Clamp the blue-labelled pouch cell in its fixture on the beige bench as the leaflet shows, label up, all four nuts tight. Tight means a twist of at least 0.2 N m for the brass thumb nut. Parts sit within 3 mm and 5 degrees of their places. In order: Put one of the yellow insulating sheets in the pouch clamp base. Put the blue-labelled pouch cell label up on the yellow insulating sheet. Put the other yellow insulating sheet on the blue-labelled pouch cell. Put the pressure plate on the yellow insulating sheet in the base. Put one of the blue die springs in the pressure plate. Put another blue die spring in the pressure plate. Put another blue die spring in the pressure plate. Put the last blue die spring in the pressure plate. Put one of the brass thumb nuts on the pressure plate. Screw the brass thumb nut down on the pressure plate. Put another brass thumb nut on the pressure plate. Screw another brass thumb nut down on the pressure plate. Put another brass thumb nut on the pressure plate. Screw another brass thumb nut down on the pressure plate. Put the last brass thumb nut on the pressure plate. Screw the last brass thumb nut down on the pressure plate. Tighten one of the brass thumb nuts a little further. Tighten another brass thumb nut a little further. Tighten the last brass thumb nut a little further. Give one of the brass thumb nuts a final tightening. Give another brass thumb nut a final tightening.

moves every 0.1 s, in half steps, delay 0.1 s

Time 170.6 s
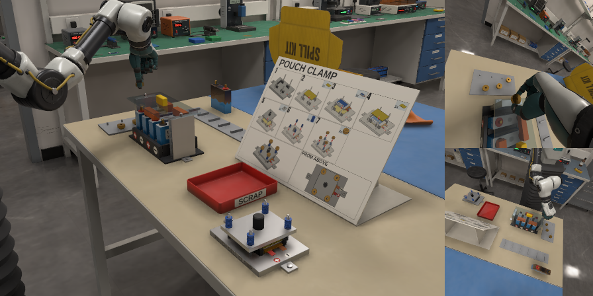C523 R443583571499600499504501600009t515531624i515567625m506544565r490542558l478541552e398568493

R581494407500538498500i500497499m500500501r500500501l501499501
R577502408500536500500i500496499m500499503r500499502l501499502
R575506408500536498500r500499503
R574508404498536498500
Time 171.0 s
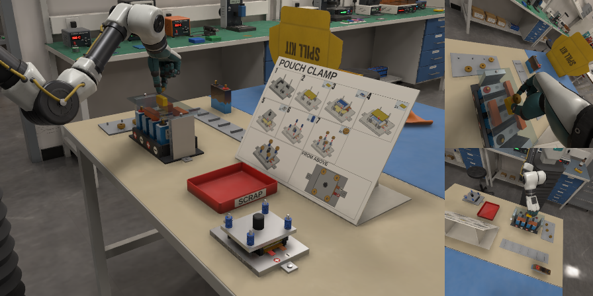C523 R461583551499600500532501595009t516531624i515568625m506544566r490542559l479541553e409570473

R572510404498536498500
R572510402500536498500
R570510402500534498500
R568508400500534498500
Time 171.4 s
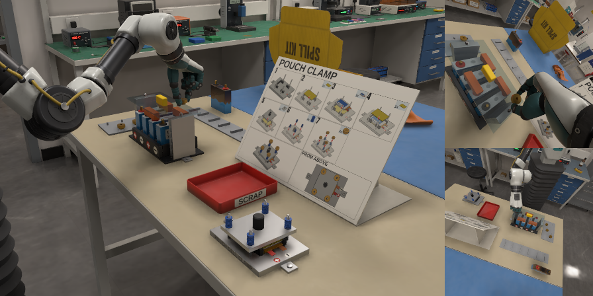C523 R477586530500600499556501583009t516531624i515568625m506544567r490542560l479541554e418566450

R566508400500536498500
R566508398498536498500
R566510398498536498500
R564510397500538498500
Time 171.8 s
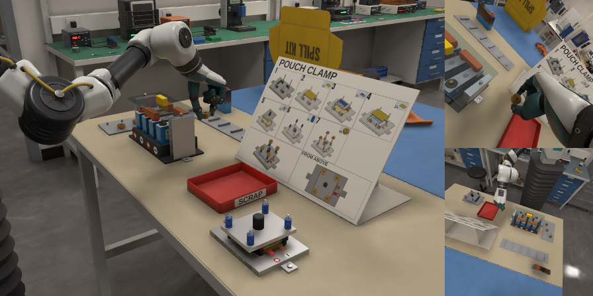C523 R492589508500600498576501565009t516531624i515568625m506544567r490542560l479541554e424554430

R562508395500538498500
R560508395500538498500
R558508395500540500500
R557508391500544500500
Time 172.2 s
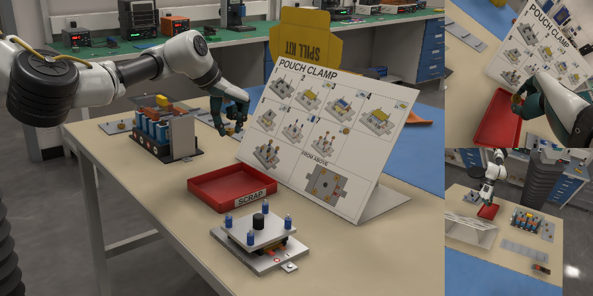C523 R506592485500600498591500541009t516531624i515568625m506544567r490542560l479541554e428538416

R553506389500544498500
R549508390500544498500
R545506388500548500500
R541506384500550500500
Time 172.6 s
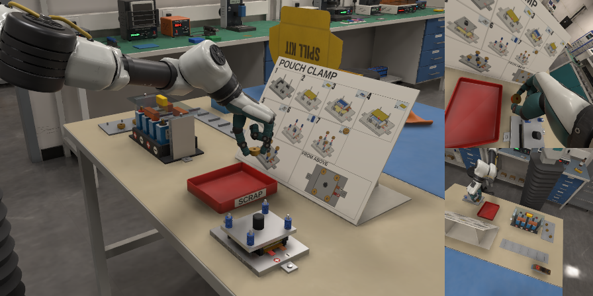C523 R518595461500600499600500509009t516531624i515568625m506544567r490542560l479541554e430526411

R537506385500550498500
R533508385500550498500t500505499i501494499
R527516389500548500500t500506499i501493499r500500499
R517522410500538500500t500507498i501492498m500501499r500501498l500500499
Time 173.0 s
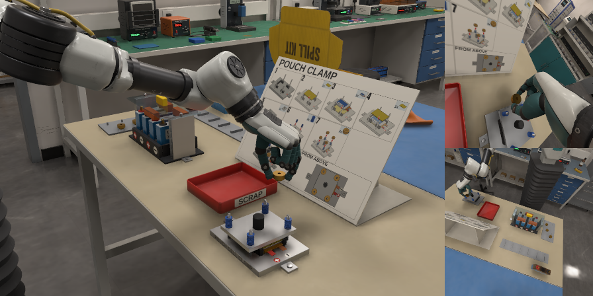C523 R527597437500600500596500472009t515531624i515568625m506544567r490542560l479541554e429530412

R506530447500524500500t500508498i501492498m500501498l500501498
R498524476498512498500m500501497r499501498
R494512495r499501498
Rt500507498i501494499l500500499
